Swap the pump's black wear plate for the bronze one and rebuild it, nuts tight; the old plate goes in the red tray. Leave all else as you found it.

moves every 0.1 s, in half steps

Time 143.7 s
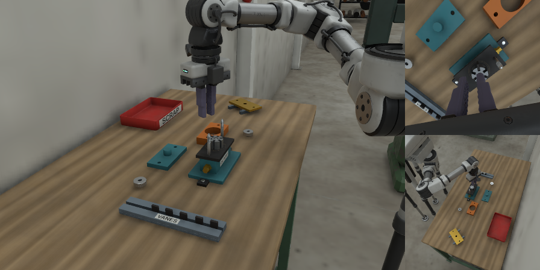C526 R499576435500600500578500563015e575528482

R509576524502504501500
R500572509
R501552503
R500538500
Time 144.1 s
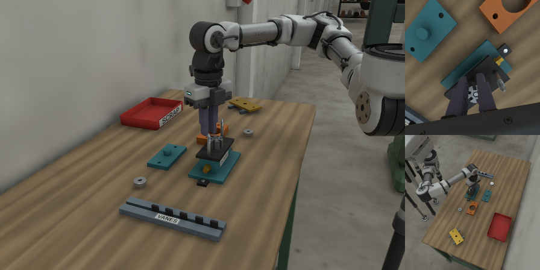C526 R500589437500600500578500563015e577534484

R500526500
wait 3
R500500500500500500485
hold
hold
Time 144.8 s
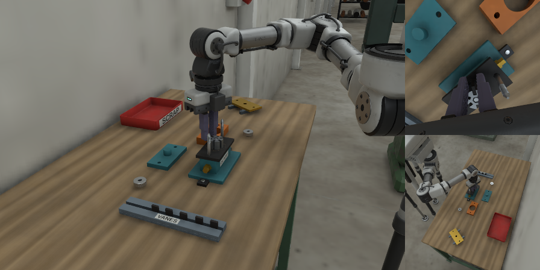C526 R500592437500600500578500563015e577536484

hold
hold
hold
hold
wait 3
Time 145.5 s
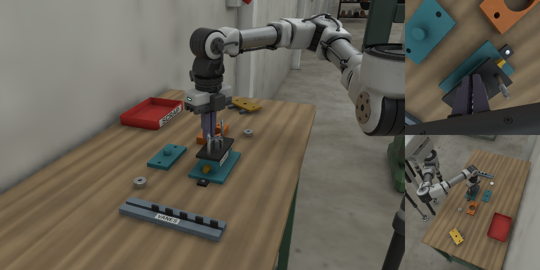C526 R500592437500600500578500563004e577536484

R500482500
R499464497
R494442493
R488434482498498499500
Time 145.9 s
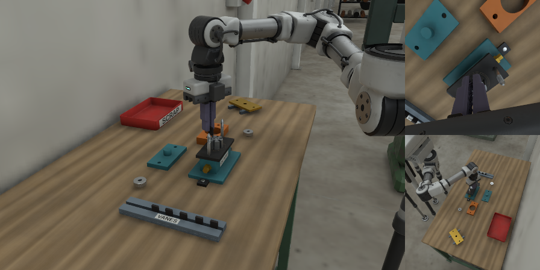C526 R499584436500600500578500563004e577533483

R468452455500488500500
R448482426501476498500
R433504409501470498500
R430514405500470500500
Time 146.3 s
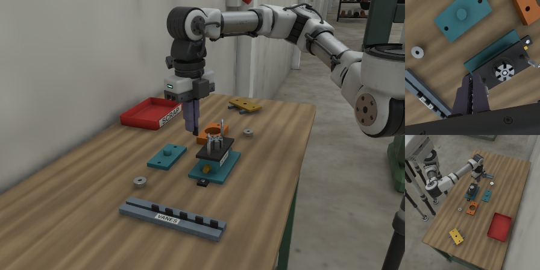C526 R488580421501600500567499574004e561529479

R432518406499472502500
R432518406499474502500
R432516406499474502500
R432518408499472502500
